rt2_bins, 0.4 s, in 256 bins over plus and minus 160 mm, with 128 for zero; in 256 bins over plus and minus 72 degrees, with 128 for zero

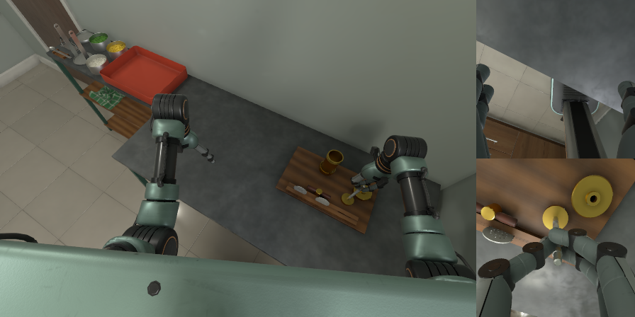R 467 -391 135, 0 0 -100, 3 -100 0, 0, tips 0 -8 145, 12 1 144, -12 10 147. L 479 195 218, 0 0 -100, 0 -100 0, 126, tips 0 75 145, 12 -74 147, -12 -74 147. Base. Camera 121 5 862, 50 4 -86, 8 -100 0

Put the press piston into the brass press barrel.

0 129 128 133 128 128 131 255 128 128 128 128 128 128 128 128 128 128 128 128 128 128 128 0 128 128 128 128 128 128 128 128 128 128 128 128
